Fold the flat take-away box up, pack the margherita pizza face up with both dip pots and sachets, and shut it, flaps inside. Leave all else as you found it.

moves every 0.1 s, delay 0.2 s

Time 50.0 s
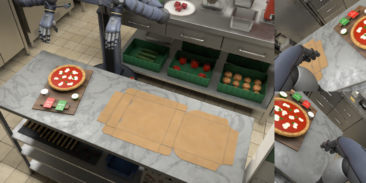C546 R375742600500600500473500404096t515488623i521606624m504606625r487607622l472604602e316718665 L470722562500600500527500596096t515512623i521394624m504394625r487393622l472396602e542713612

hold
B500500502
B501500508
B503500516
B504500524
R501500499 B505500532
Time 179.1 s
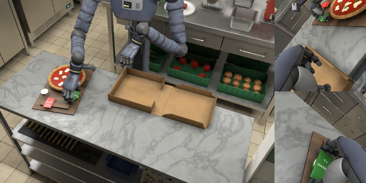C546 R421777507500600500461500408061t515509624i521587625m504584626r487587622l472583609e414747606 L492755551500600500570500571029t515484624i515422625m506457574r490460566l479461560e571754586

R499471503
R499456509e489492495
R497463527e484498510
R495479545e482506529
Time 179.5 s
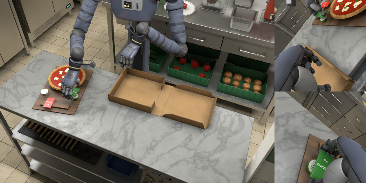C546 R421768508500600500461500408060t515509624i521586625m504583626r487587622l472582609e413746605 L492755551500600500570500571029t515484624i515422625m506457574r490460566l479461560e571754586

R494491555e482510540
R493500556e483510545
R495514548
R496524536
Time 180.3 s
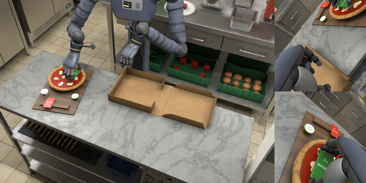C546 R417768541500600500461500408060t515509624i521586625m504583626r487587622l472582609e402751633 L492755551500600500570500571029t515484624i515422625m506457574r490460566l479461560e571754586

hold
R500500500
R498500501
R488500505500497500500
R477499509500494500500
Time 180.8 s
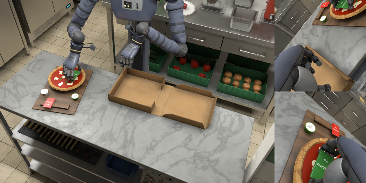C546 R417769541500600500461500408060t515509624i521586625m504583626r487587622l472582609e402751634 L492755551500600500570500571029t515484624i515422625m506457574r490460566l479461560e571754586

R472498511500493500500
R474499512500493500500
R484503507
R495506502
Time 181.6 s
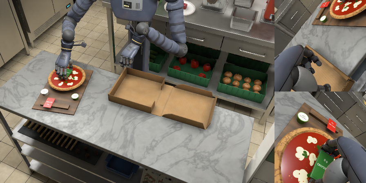C546 R405770546500600500471500404060t515509624i521586625m504583625r487587622l472582609e393746644 L492755551500600500570500571029t515484624i515422625m506457574r490460566l479461560e571754586

Rt501504500i500497500
Rt500499500i500499500
Rt500498500i500502500m500502500r500502500l500502500
Rt500497500i500503500m500503500r500503500l500503500
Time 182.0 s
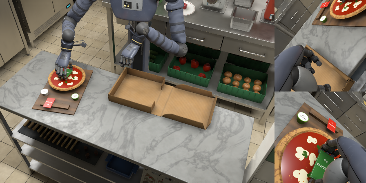C546 R405770546500600500471500404060t515509624i521587625m504583625r487587622l472582609e393746644 L492755551500600500570500571029t515484624i515422625m506457574r490460566l479461560e571754586

Rt500497500i500504500m500505500r500505500
Rt500493500i500507500m500510500r500508500l500508499
Ri500504500m500511500r500504500l500508499
Rm500510500
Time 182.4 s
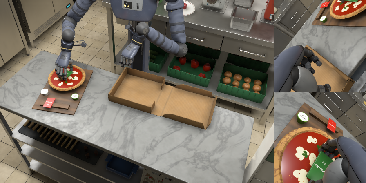C546 R405770546500600500471500404067t515506624i522590625m504586625r487591622l472585609e393746644 L492755551500600500570500571029t515484624i515422625m506457574r490460566l479461560e571754586

Rl500503499
Rm500499500l500502499
Rm500497500
hold
Rm500498500
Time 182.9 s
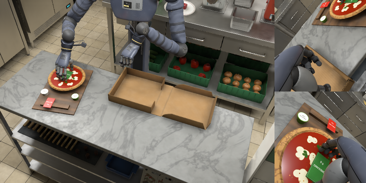C546 R405770546500600500471500404080t515500624i522593625m504596625r487594622l473592608e394746644 L492755551500600500570500571029t515484624i515422625m506457574r490460566l479461560e571754586

R500499500
R500497500
R500495500
R503485493
R508470482500501500500
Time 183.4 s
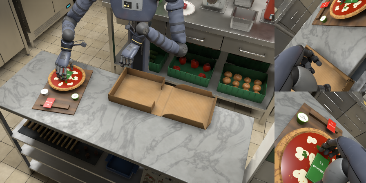C546 R405770546500600500471500404078t515500624i522593625m504594625r487594622l473592608e393746644 L492755551500600500570500571029t515484624i515422625m506457574r490460566l479461560e571754586

R514469467500503500500
R520483452500504500500
R524495444500505500500
R525499442500505500500
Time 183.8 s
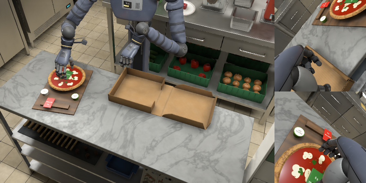C546 R409759535500600500468500405078t515500624i522593625m504594625r487594622l473592608e395745631 L492755551500600500570500571029t515484624i515422625m506457574r490460566l479461560e571754586

R522508449500504500500
R517525460499503501500
R511528475499502500500
R504515490499501500500
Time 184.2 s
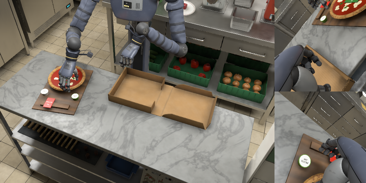C546 R419761511500600501462501407078t515500624i522593625m504594625r487594622l473592608e406743607 L492755551500600500570500571029t515484624i515422625m506457574r490460566l479461560e571754586

hold
hold
R500501501
R500501500
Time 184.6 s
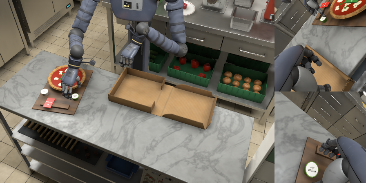C546 R421767507500600500461500408078t515500624i522593625m504594625r487594622l473592608e411744603 L492755551500600500571500571029t515484624i515422625m506457574r490460566l479461560e571754586

hold
R500501500
R500501500
hold
hold
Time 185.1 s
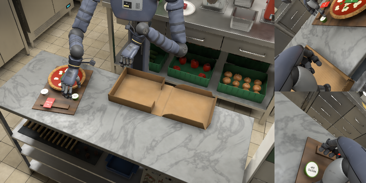C546 R421767507500600500461500408078t515500624i522593625m504594625r487594622l473592608e411744604 L492755551500600500570500571029t515484624i515422625m506457574r490460566l479461560e571754586

R500507500t500504500i499495500m500496500r500497500l500496501
R500513499t500505500i499494500m500495500r500496500
R500515500t500505500i500494500m500495500r500496500
R500514500t500505500i500496500m500495500r500496500
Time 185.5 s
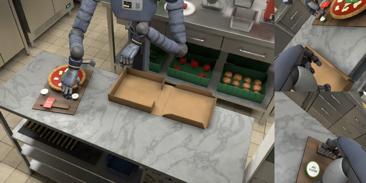C546 R421770507500600500461500408075t515502624i521591625m504592625r487592622l473588609e411744604 L492755551500600500570500571029t515484624i515422625m506457574r490460566l479461560e571754586

R501515500t500502500i500498500m500499500r500496500l499503499
R501514500t500507500i500496500m500498500
R500508500t500501500i500499500
Rt500506500i500497500m500497500
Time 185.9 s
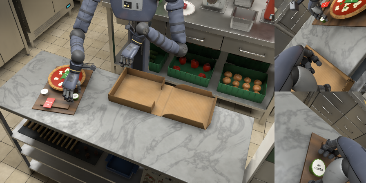C546 R421776506500600500461500408065t515507624i521586625m504587625r488587622l474584610e412746605 L492755551500600500570500571029t515484624i515422625m506457574r490460566l479461560e571754586

R500500500t500499500i500501500m500499500
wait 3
R500499500
hold
R500498500
hold
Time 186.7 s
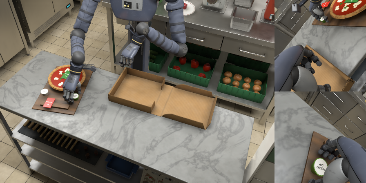C546 R421777506500600500461500408061t515509624i521585625m504585625r488586622l474584611e413746606 L492755551500600500570500571029t515484624i515422625m506457574r490460566l479461560e571754586

hold
hold
Rt500508500i500491500m500492500r500492500l499498499
Rt500512500i500488500m500488500r500489500l499495499
Rt500512500i500488500m500488500r500488500
